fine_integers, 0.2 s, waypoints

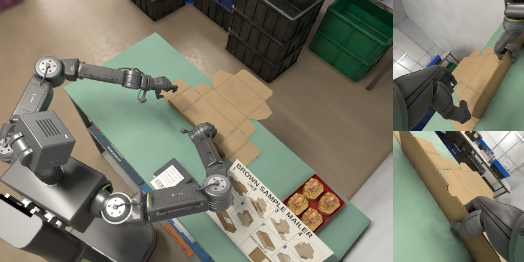R 568 -268 824, -3 1 -100, 100 1 -3, 0, tips 17 36 102, 18 47 105, 8 45 104, -10 39 100, -23 44 92. L 610 -61 950, 19 -18 -96, -71 65 -26, 25, tips 14 -13 90, 13 -66 92, 5 -36 63, -8 -34 56, -18 -33 50. Base. Camera -60 -505 2084, 44 19 -88, 47 -88 4
56802,-26837,82432,-21881,-22183,263,0,1686,3603,10215,1800,4670,10452,755,4544,10430,-994,3939,9979,-2309,4444,9153,61013,-6141,94984,-12122,27574,-3685,2542,1425,-1299,8992,1349,-6579,9160,529,-3623,6273,-836,-3386,5551,-1802,-3308,4999,0,0,0

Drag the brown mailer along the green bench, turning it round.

54866,-26572,81846,-19923,-23849,336,0,1874,6886,7871,1591,2361,9219,458,3372,9811,-965,3833,9922,-2303,4440,9154,61070,-6159,94938,-12129,27578,-3681,2520,1460,-1250,8952,1350,-6585,9163,530,-3623,6279,-839,-3390,5615,-1815,-3331,5008,1,-3,0
